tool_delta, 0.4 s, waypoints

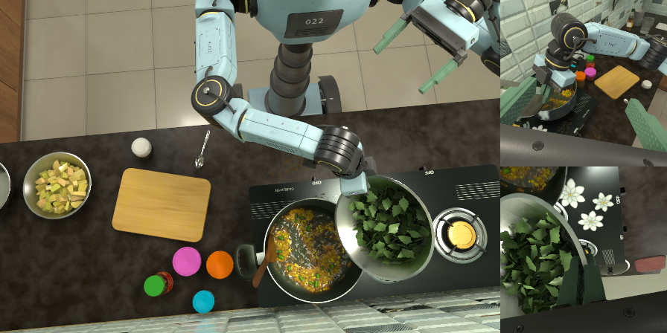R 251 879 149, 48 87 -16, 0 18 98, 4. L 279 679 338, -68 42 -60, -57 22 79, 110. Camera 1276, -1 98 21, 100 1 0

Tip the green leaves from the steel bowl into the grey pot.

R530487482492468510496 L500500500
